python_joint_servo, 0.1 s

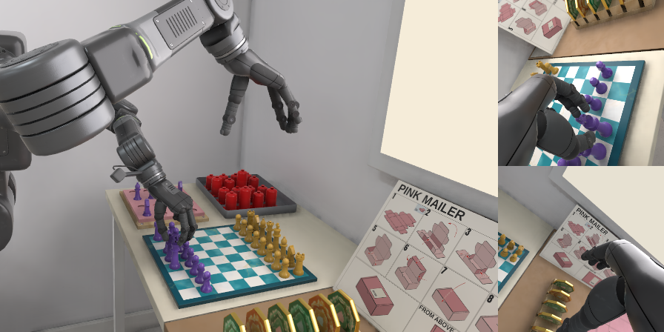R joints 110 76 -84 116 -100 80 -139, 434 -344 411, 5 0 -100, 100 0 5, 96, tips 15 -12 123, 21 106 124, 4 106 125, -13 107 122, -28 104 102. L joints 64 18 -96 109 27 -61 60, 364 -91 88, 4 -3 -100, -71 70 -5, 27, tips 15 -26 124, 24 -68 125, 6 -69 126, -10 -42 59, -21 -39 54. Torso joints 375. Base. Camera 88 -1032 565, 42 86 -28, 91 -42 7
right.servo_j([1.925, 1.330, -1.467, 2.032, -1.747, 1.402, -2.430])
right.gripper.move(0.096)
right.move_thumb(0.015, -0.012, 0.123)
right.move_index(0.021, 0.106, 0.124)
right.move_middle(0.004, 0.106, 0.125)
right.move_ring(-0.013, 0.107, 0.122)
right.move_little(-0.028, 0.104, 0.102)
left.servo_j([1.112, 0.306, -1.683, 1.900, 0.475, -1.073, 1.047])
left.gripper.move(0.027)
left.move_thumb(0.015, -0.026, 0.124)
left.move_index(0.024, -0.068, 0.125)
left.move_middle(0.006, -0.069, 0.126)
left.move_ring(-0.010, -0.042, 0.059)
left.move_little(-0.021, -0.039, 0.054)
torso.move(0.375)
base.move(0.000, 0.000, 0.000)

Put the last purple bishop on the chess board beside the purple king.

right.servo_j([1.928, 1.328, -1.465, 2.031, -1.746, 1.406, -2.429])
left.servo_j([1.187, 0.374, -1.660, 2.006, 0.555, -1.109, 1.043])
left.gripper.move(0.026)
left.move_thumb(0.015, -0.027, 0.124)
left.move_index(0.024, -0.067, 0.125)
left.move_middle(0.007, -0.067, 0.126)
left.move_ring(-0.010, -0.041, 0.066)
left.move_little(-0.021, -0.039, 0.056)
torso.move(0.373)
